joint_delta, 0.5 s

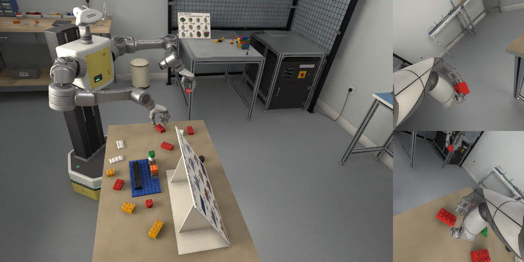R joints 79 67 -83 118 82 -40 12, 618 -151 66, 0 -1 -100, 51 86 -1, 43, tips 14 21 134, 25 80 135, 6 80 135, -11 44 71. L joints 68 67 -69 127 49 -90 99, 625 254 97, 0 0 -100, -92 -39 0, 25, tips 15 -29 133, 26 -70 135, 7 -70 135, -11 -47 60. Torso joints 602. Base. Camera 1192 -1178 884, -26 76 -59, 93 37 7

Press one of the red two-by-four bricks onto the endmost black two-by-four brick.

R492495499500490507502501t500500500i500501500m500501500r500500500 L500500500500500500500485t494459482i497521492m499518492r500501500 B500500500
